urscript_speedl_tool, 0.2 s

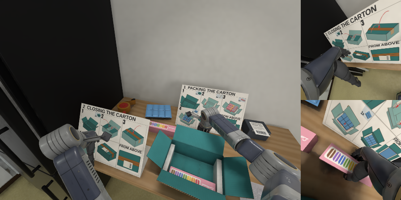R 306 645 548, -12 96 -26, 41 29 87, 53, tips 16 11 125, 21 79 126, 4 79 126, -13 78 121, -27 88 110. L -235 474 329, 0 100 0, 20 0 -98, 96, tips 15 12 123, 21 -106 124, 4 -106 125, -13 -107 122, -28 -104 102. Base. Head -11 33. Camera 684, 0 55 84, 100 0 0

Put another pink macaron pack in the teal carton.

speedl(in_tool([-0.004, -0.046, -0.161, 0.00, 0.00, 0.00]), a=5) # right
rq_move(152) # right
set_thumb([0.000, 0.000, 0.000]) # right
set_index([0.000, 0.000, 0.000]) # right
set_middle([0.000, 0.000, 0.000]) # right
set_ring([0.000, 0.000, 0.000]) # right
set_little([0.000, 0.000, 0.000]) # right
speedl(in_tool([0.000, -0.002, 0.001, 0.00, 0.00, 0.00]), a=5) # left
rq_move(0) # left
set_thumb([0.000, 0.000, 0.000]) # left
set_index([0.000, 0.000, 0.000]) # left
set_middle([0.000, 0.000, 0.000]) # left
set_ring([0.000, 0.000, 0.000]) # left
set_little([0.000, 0.000, 0.000]) # left
set_base([0.000, 0.000, 0.00])
set_head([0.00, 0.00])
